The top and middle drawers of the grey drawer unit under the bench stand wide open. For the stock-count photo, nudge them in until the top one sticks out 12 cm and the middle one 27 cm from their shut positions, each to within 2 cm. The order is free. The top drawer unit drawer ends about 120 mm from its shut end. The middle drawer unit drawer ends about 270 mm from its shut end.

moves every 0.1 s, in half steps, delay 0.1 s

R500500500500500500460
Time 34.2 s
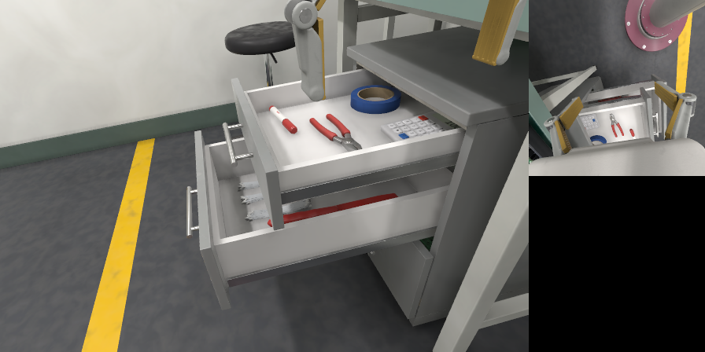C537 R528524311500600500402500479144

R492502508500500500460
R481504520500500500460
R460510540
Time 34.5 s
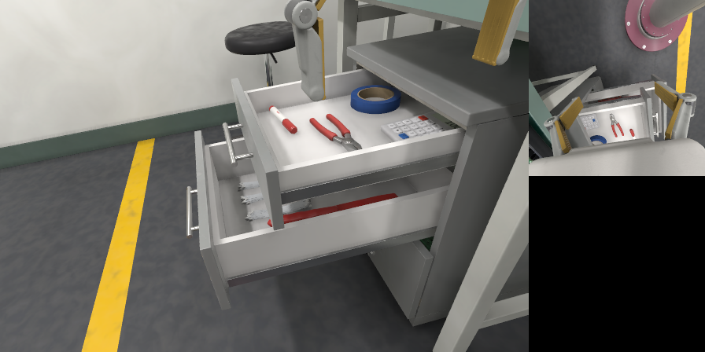C537 R527524311500600500402500479143

R444516559502500498460
R426524576502500498460
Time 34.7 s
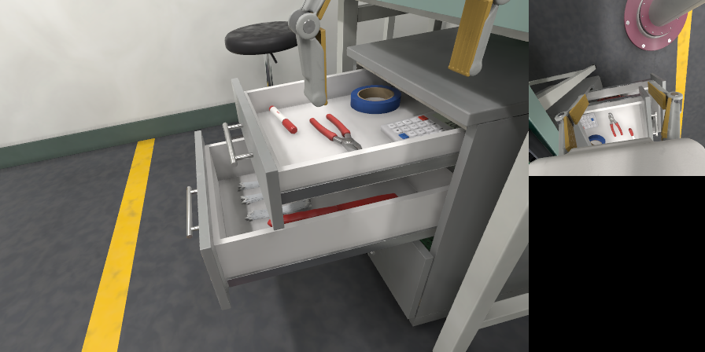C537 R524525314500600500402500479098

R415530588502500498460
R406534594502500498460
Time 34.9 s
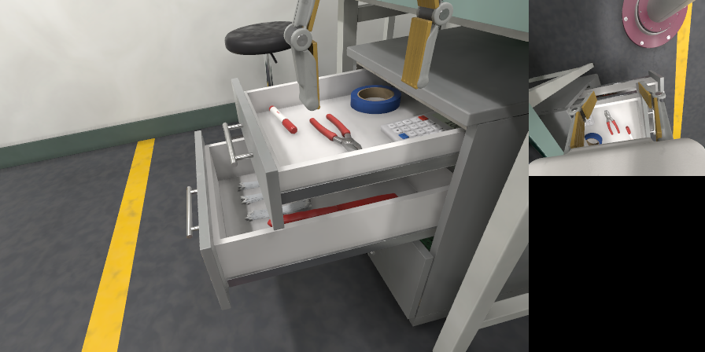C537 R518527321501600500402501480070

R403536597504500501460
R403538597504500501460
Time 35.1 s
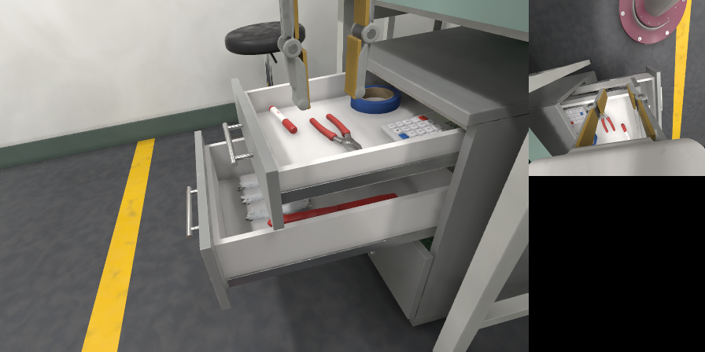C537 R510530328501600501402502480039

R405542596504500501471
R406546594
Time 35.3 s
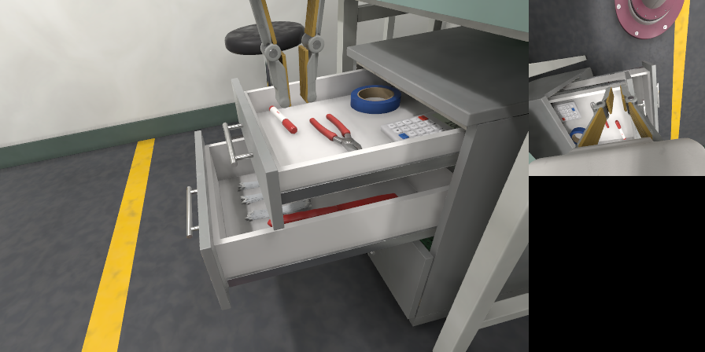C537 R502533336501600502402502480000

R406548594504500501500
R406552594
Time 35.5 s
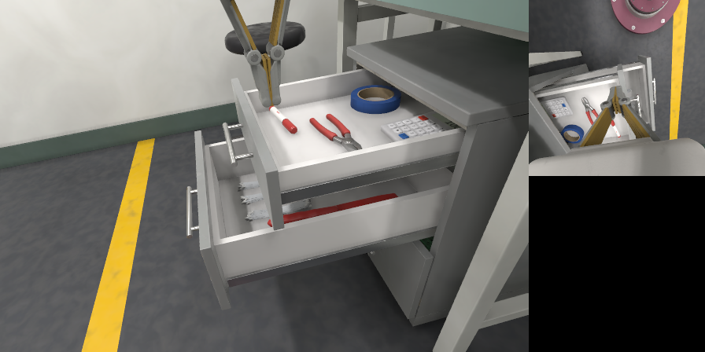C537 R495537344502600502402502480000

R408556592504500501500
R410560591504500501500
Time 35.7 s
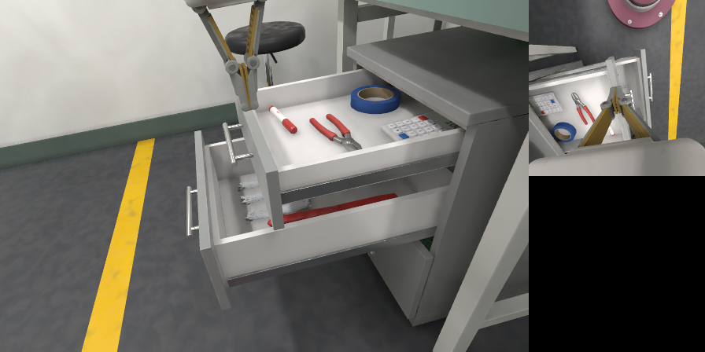C537 R485542353502600503402502480000

R413564589506500501500
R415570588
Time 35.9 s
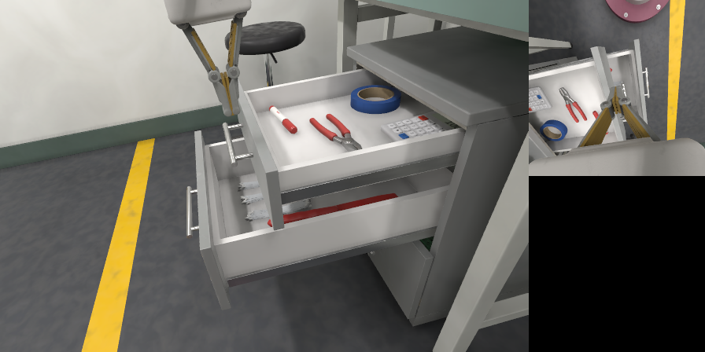C537 R478547360502600503402502480000

R417576586
R425584580504500501500
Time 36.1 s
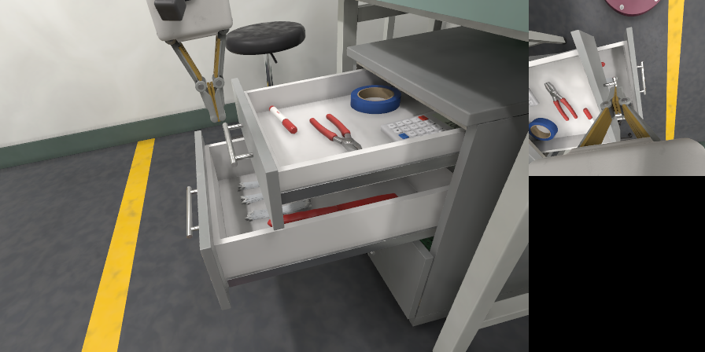C537 R473552365501600504402502480000

R435592574
R450594559504500501500
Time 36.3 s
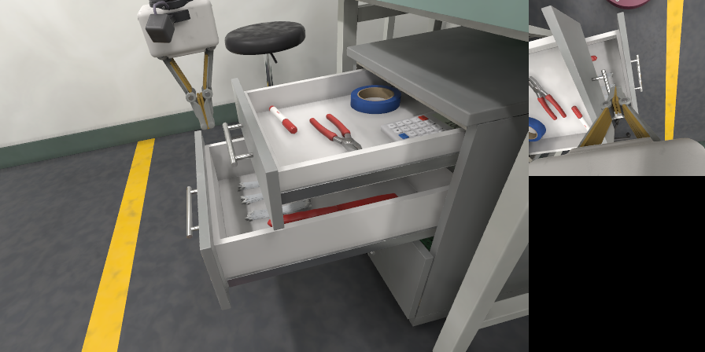C537 R465560373501600505402502480000

R466590544
R481576529506500501500
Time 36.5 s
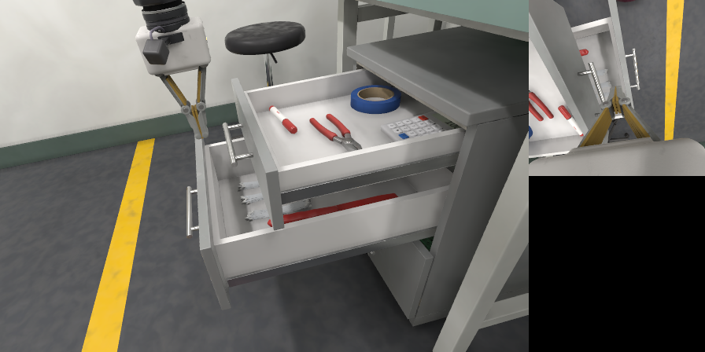C537 R462566377501600505402502480000

R492558517
R501538506
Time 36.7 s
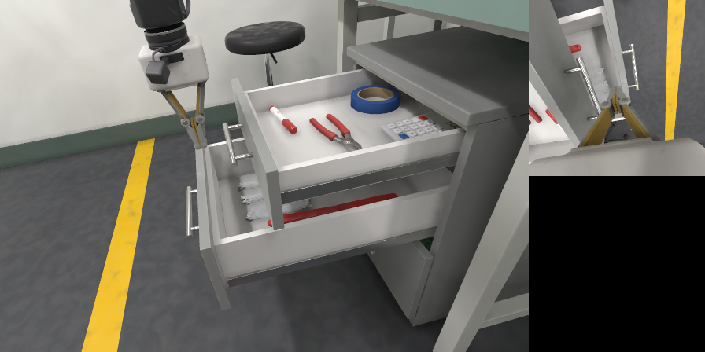C537 R460572379501600506402502480000

hold
R502508500
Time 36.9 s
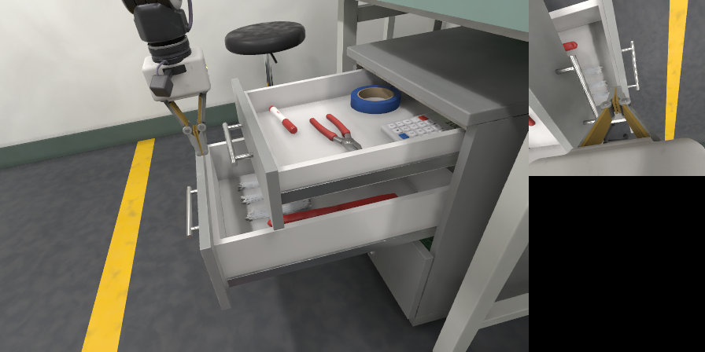C537 R460575379501600507402502480000

hold
hold
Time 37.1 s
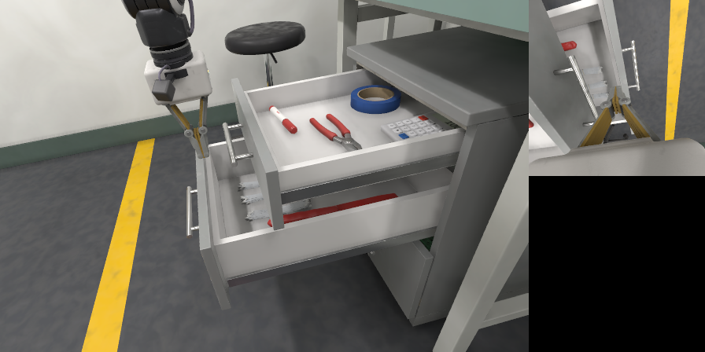C537 R461576379501600507402502480000

hold
R518498502
R536498504
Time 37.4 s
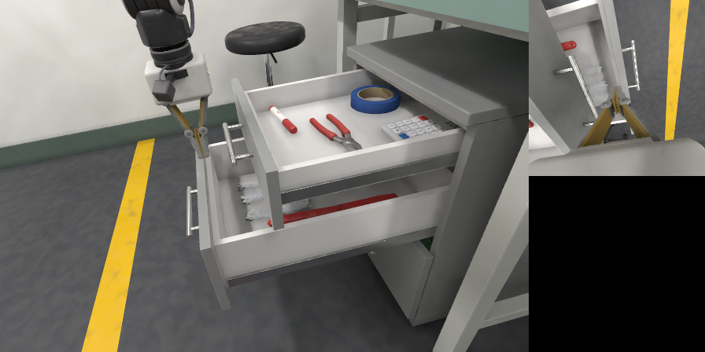C537 R461576379501600507402502480000

R554498506
R562500508
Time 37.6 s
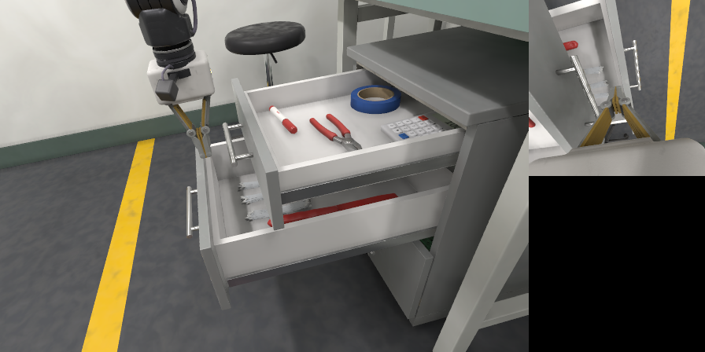C537 R464576380501600507402502480000

R569500511
R575500514498500498500
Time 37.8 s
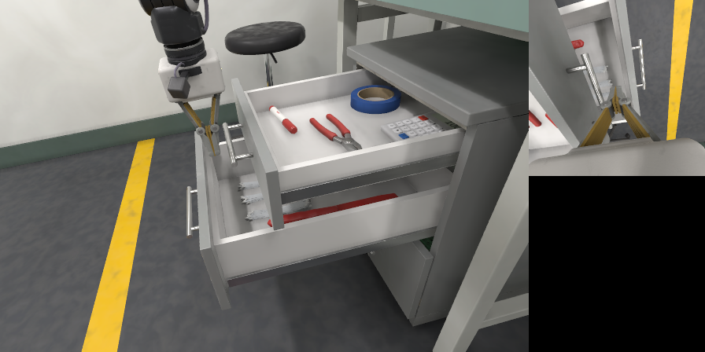C537 R469576381501600507402502480000

R584500517
R594500519
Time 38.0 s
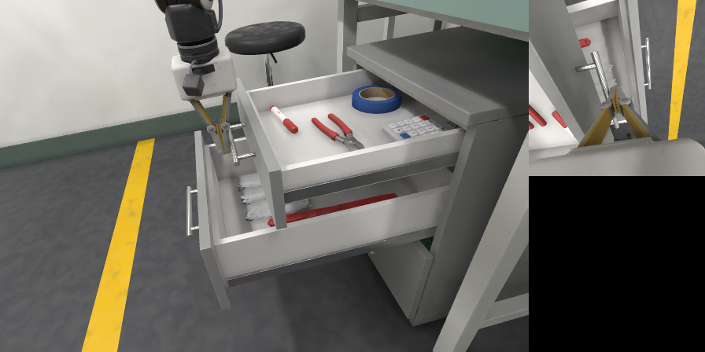C537 R476576382501600506402502480000

R600500520
R602500520
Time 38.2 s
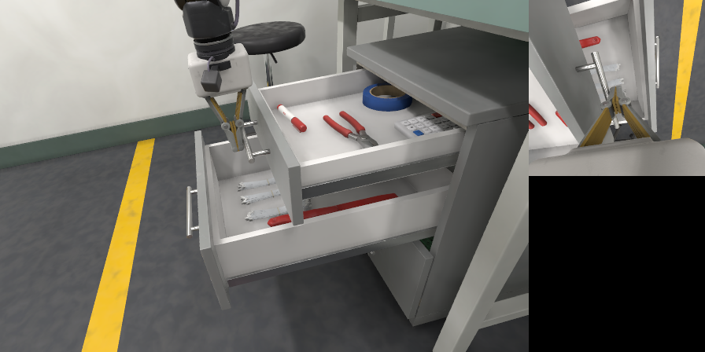C537 R482576383501600506402503480000

R602500520
R602500520500500498500
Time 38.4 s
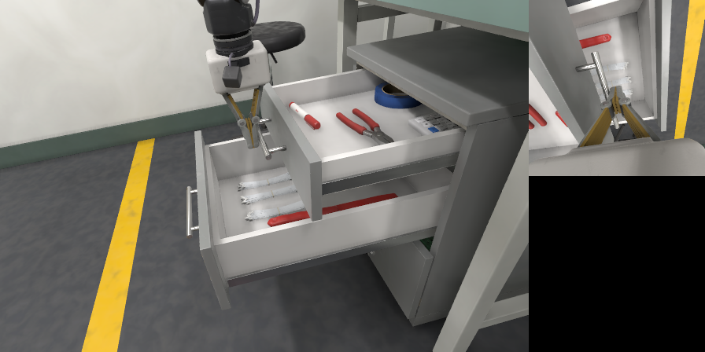C537 R490576385501600506402502480000

R598500520
R592500518
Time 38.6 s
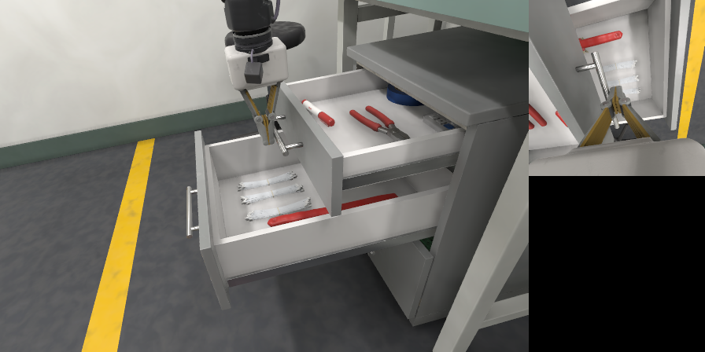C537 R497576386501600506402502480000

R581500516
R568500515
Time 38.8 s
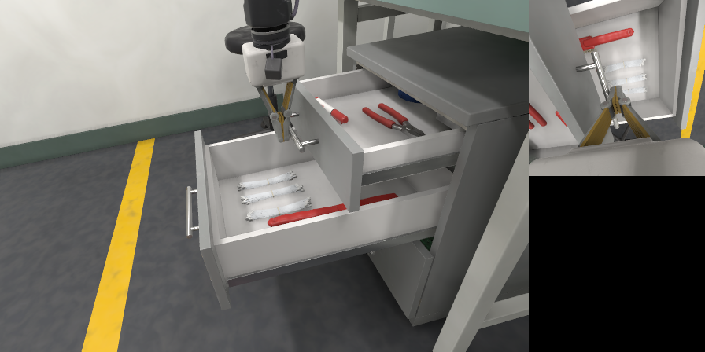C537 R505576388501600506402503480000

R553500512
R539500509
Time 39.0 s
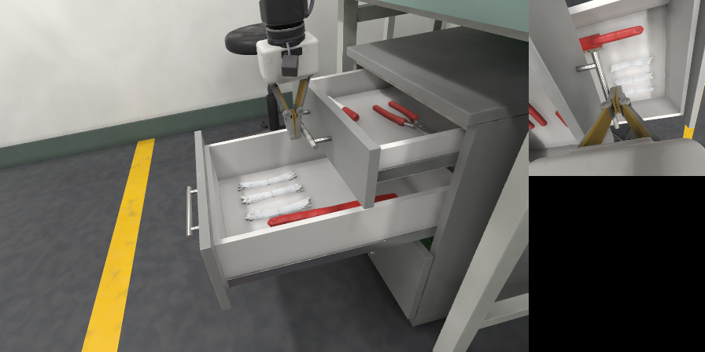C537 R510576389502600506402503480000

hold
hold
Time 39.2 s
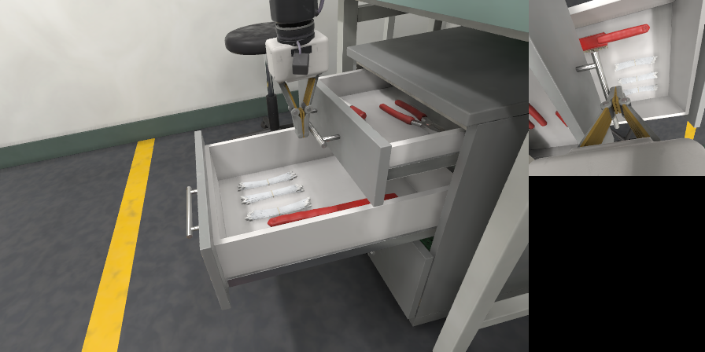C537 R513576390502600506402503480000

R506500501500500498500
hold
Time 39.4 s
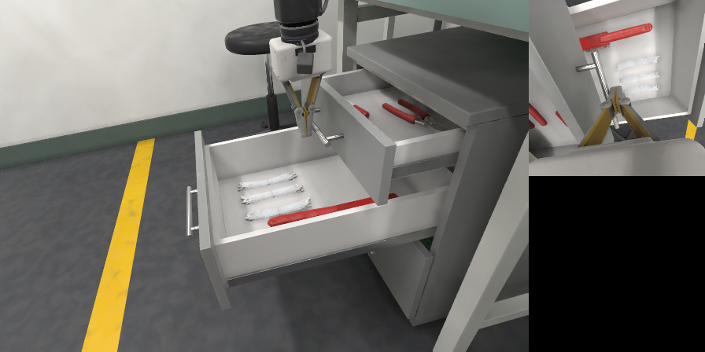C537 R513576390502600506402503480000

hold
hold
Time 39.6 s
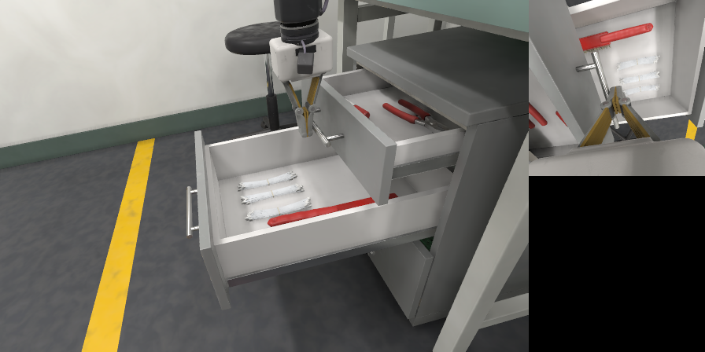C537 R514576390502600506402503480000

R482500498
R461500493
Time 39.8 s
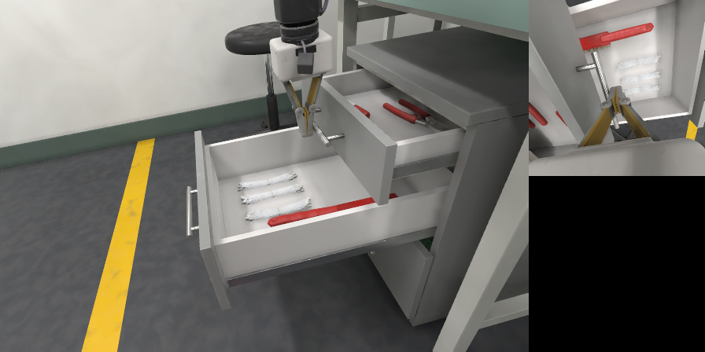C537 R513576390502600506402504480000

R425500488
R400500482
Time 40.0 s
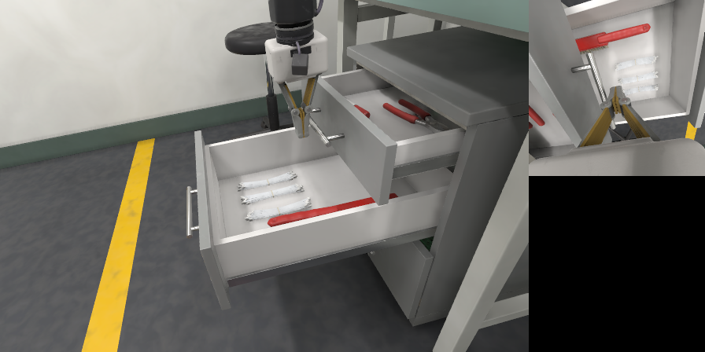C537 R507576389503600506402504480000

R376500477
R363500472502500502500
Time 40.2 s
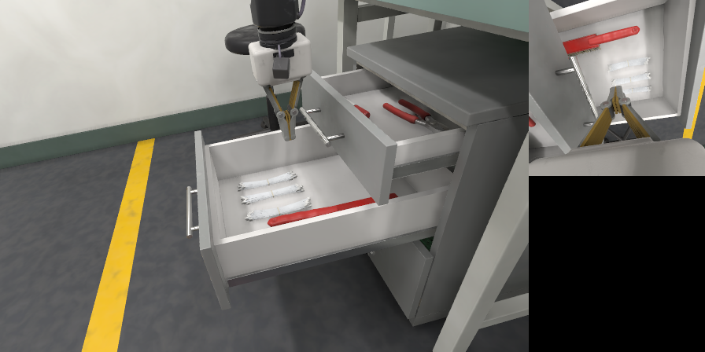C537 R499576387503600506402504480000

R357498470
R355498470
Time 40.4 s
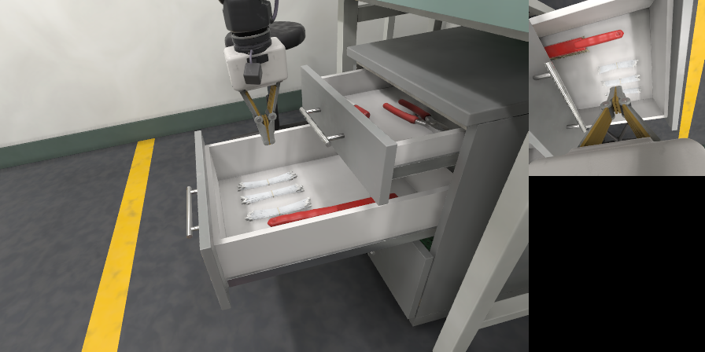C537 R488576385502600507402504480000

R355500470
R355500470499500504500
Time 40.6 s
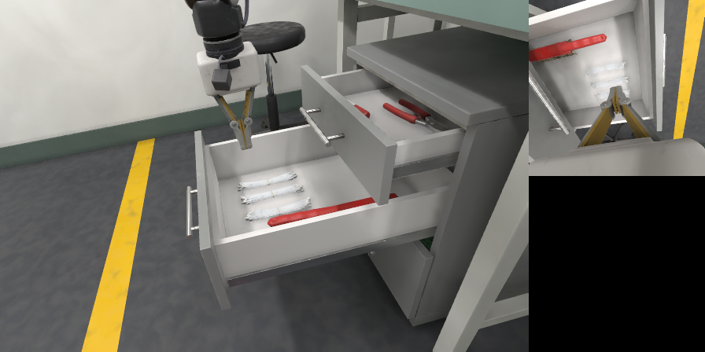C537 R476576382502600507402504480000

R355500470
R355500470
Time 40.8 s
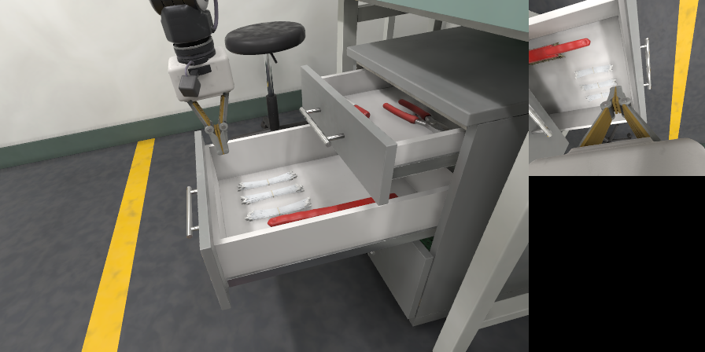C537 R465576380501600507402503480000

R355504470499500504500
R357512472
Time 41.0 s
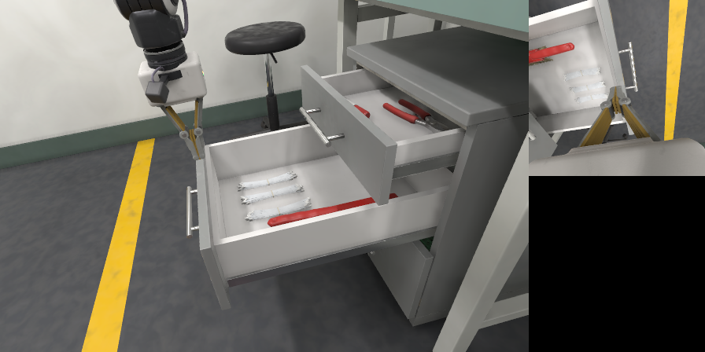C537 R450576376501600507402502480000

R362532474
R376558477
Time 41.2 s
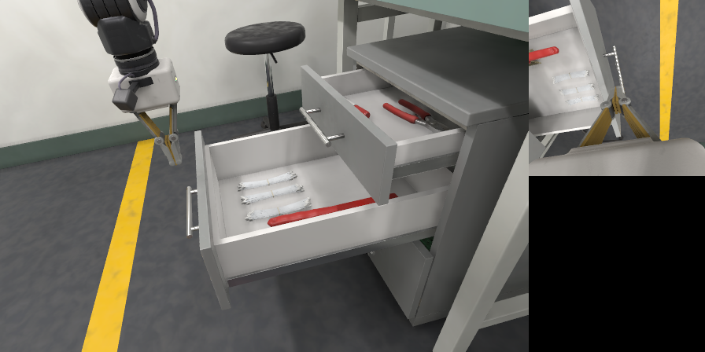C537 R441577375500600507402502480000

R404592481
R436618486
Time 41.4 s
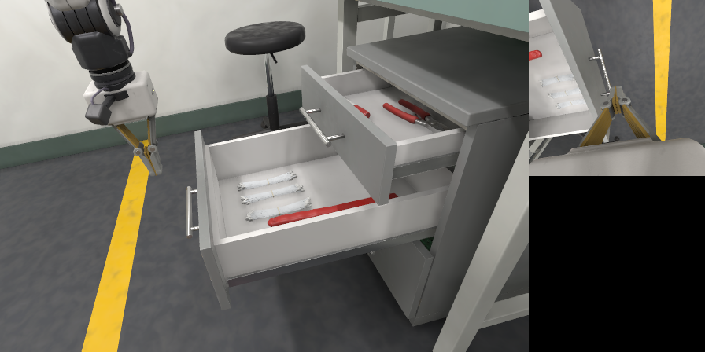C537 R431586373500600507402502480000

R469636493
R495640497
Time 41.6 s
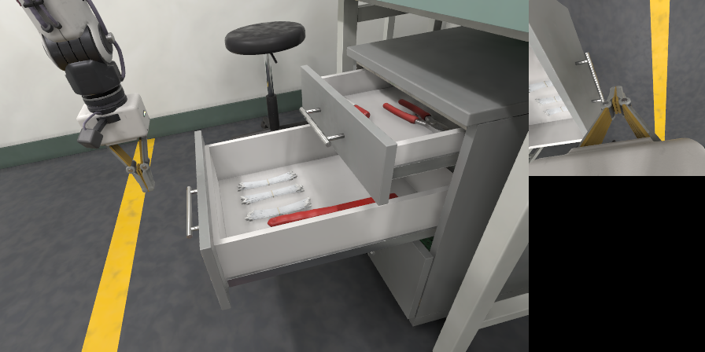C537 R428597372500600506402501480000

R526624504
R553598510
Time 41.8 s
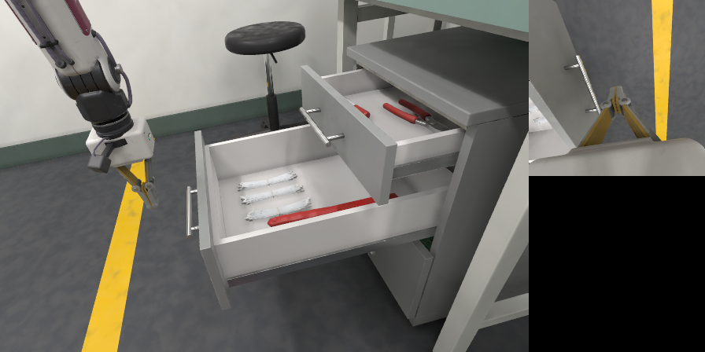C537 R429605372500600506402501480000

R571562514
R575532514
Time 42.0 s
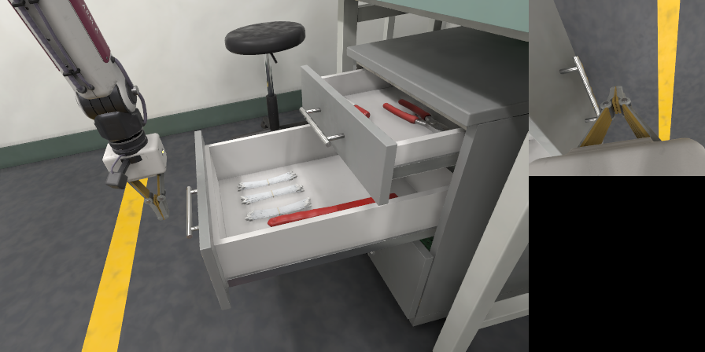C537 R436612373500600506402501480000

R575512514
R576504517
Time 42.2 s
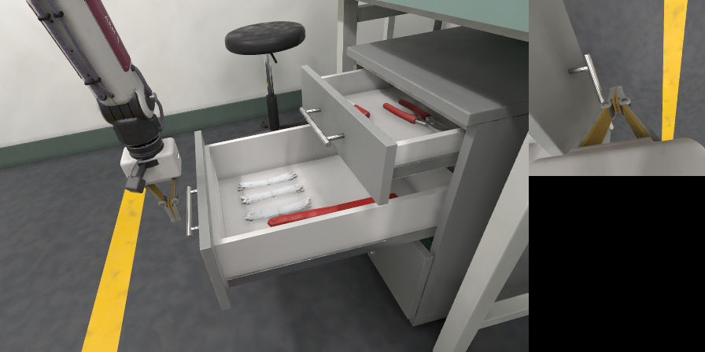C537 R440613374499600507402501480000

R584502517500500498500
R597502517
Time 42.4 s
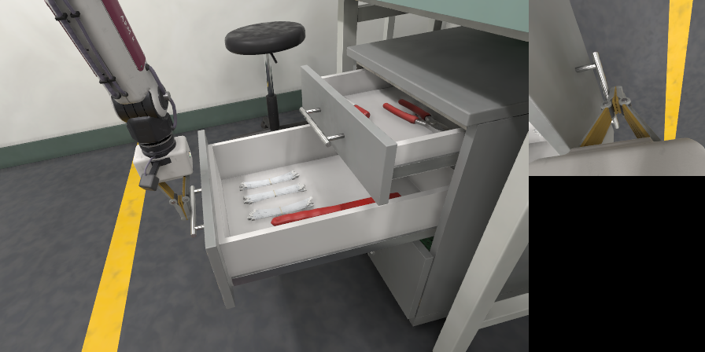C537 R446613376499600507402501480000

R602500519
R602500519500500498500
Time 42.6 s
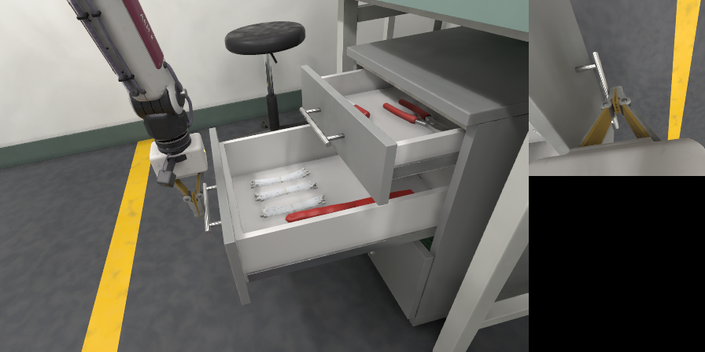C537 R454613377500600507402501480000

R600500518
R593500516
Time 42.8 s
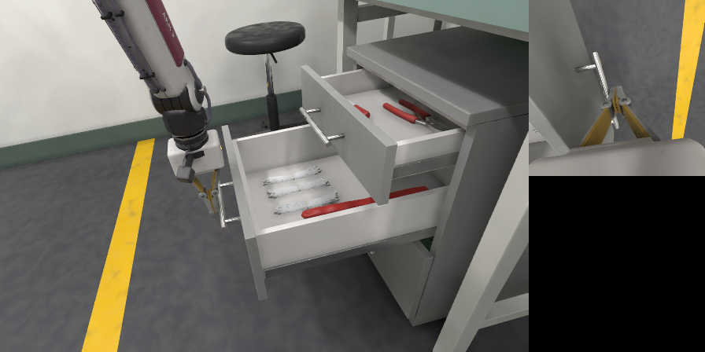C537 R462613379500600507402502480000

R583500514500500498500
R569500513
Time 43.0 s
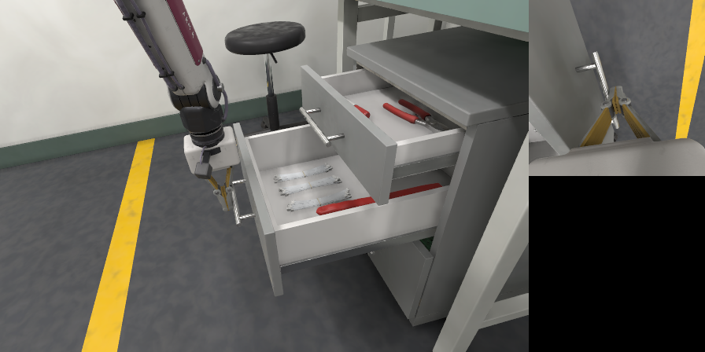C537 R469613380500600507402502480000

R551500509
R537500508
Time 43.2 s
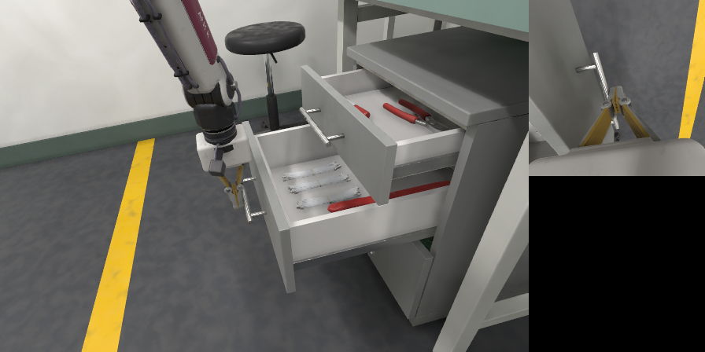C537 R474613381501600507402502480000

R521500505
hold
